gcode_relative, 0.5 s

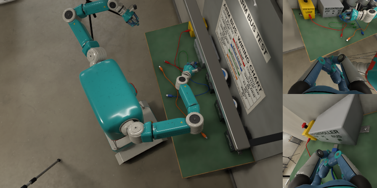R 594 1 52, 77 53 -36, -29 -21 -93, 8, tips 0 9 112, -17 0 75, 0 31 125, 12 0 97. L 387 363 186, 42 -60 -68, 2 -74 67, 22, tips 0 -6 112, -17 0 76, 0 -41 123, 12 0 97. Base. Camera 100 -621 1577, 5 36 -93, 88 -45 -12

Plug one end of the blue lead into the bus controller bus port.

T1 G91 G1 X10.9 Y-3.9 Z2.3 A-1.8 B2.7 C-10.4 S0.0
T1 M100 (thumb) 0.0 0.7 -1.3
T2 G91 G1 X0.0 Y0.0 Z0.0 A0.0 B0.0 C0.0 S6.5
